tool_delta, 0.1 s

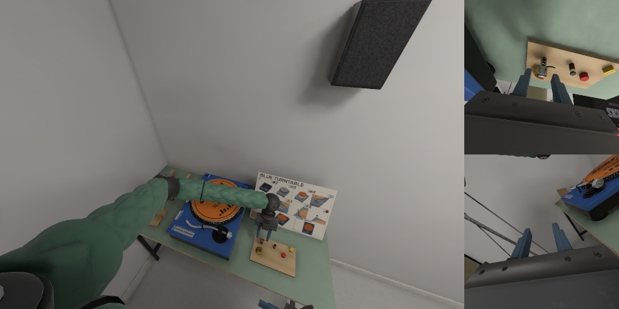R 92 722 69, -92 0 39, 35 43 83, 42. L 159 849 363, -15 91 -40, 94 0 -34, 40. Base. Head 9 39. Camera 925, 0 63 78, 100 0 0

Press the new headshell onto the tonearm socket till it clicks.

R500500500 L500500513500500500500 E499500
